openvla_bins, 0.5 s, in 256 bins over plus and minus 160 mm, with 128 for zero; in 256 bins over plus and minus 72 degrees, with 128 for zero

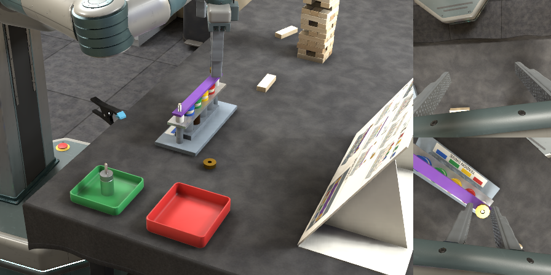R 21 -163 1599, -3 84 54, -4 -54 84, 37. L 9 -358 1830, -3 84 54, 34 -50 79, 128. Camera 843, 2 -84 -54

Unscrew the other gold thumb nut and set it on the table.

128 128 128 126 216 183 74 128 128 128 128 128 128 255
